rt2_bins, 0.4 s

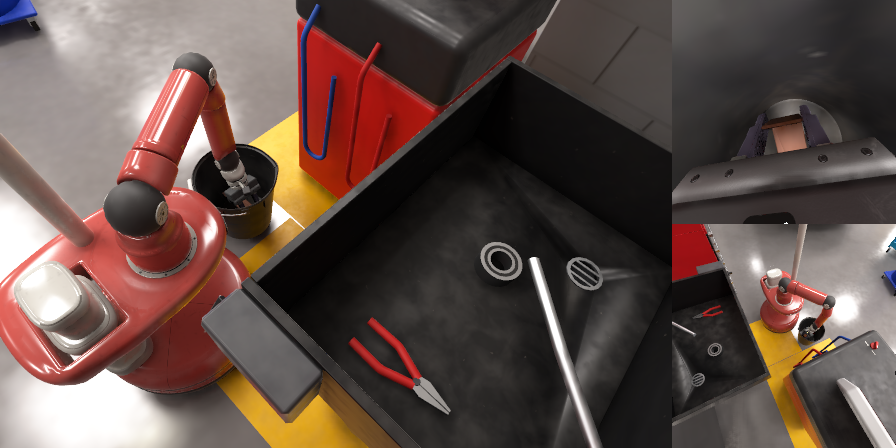R 397 110 113, -1 -44 -90, -100 1 1, 44. Camera -9 -565 1331, 41 30 -86, 68 -73 7

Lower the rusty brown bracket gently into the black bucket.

0 128 127 78 131 126 127 177
